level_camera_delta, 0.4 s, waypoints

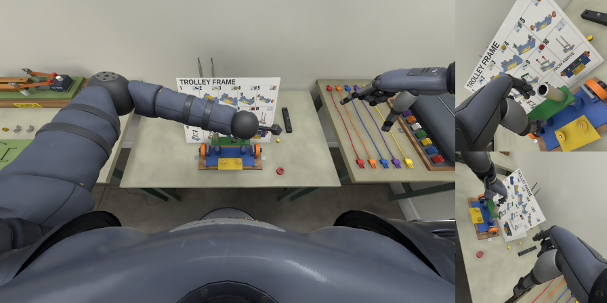R 349 312 268, 0 100 0, -65 0 76, 69, tips 15 -11 123, 15 103 124, 6 43 75, -10 40 66, -21 39 59. L 21 514 338, -19 98 -1, -1 -1 -100, 50, tips 15 -14 125, 24 -79 125, 7 -80 125, -10 -40 66, -22 -39 60. Base. Head 0 63. Camera 691, 0 89 45, 100 0 0

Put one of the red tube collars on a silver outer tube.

R472591504496481504475t500514501i500475501m500500500l501500499 L435440517492519492500t500500500i500499500m500500500r500500500l500500500 B500500500
